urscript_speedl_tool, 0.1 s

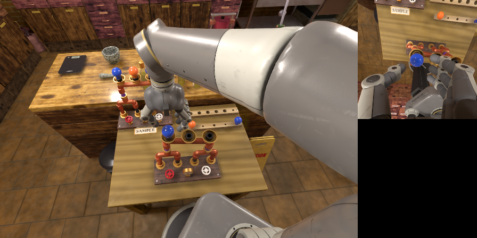R -40 471 316, 0 100 1, 99 0 14, 58, tips 0 -42 176, 30 39 178, 0 40 178, -30 39 178. Base. Head 32 55. Camera 922, 0 82 57, 100 0 0

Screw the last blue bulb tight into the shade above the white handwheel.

speedl(in_tool([0.002, -0.001, -0.010, 0.04, 0.01, -0.09]), a=5)
rq_move(158)
set_thumb([0.000, 0.000, 0.000])
set_index([0.000, 0.000, 0.000])
set_middle([0.000, 0.000, 0.000])
set_ring([0.000, 0.000, 0.000])
set_base([0.000, 0.000, 0.00])
set_head([0.00, 0.00])
